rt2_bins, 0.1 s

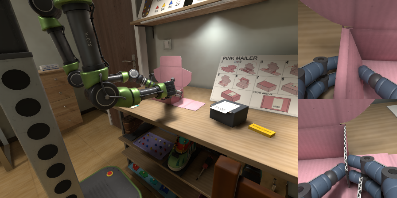R 620 -164 828, 88 6 -46, 7 -100 0, 0, tips 0 -8 145, 12 7 146, -12 7 146. L 632 44 820, 79 9 -61, 5 -100 -9, 18, tips 0 22 144, 12 -14 145, -12 -12 145. Base. Camera -88 -705 1147, 60 72 -36, 74 -66 -9

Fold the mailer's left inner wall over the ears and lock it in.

0 128 128 128 128 128 128 255 128 128 128 128 128 128 128 128 128 128 129 129 119 127 128 250 128 127 127 128 129 128 128 129 127 128 128 128
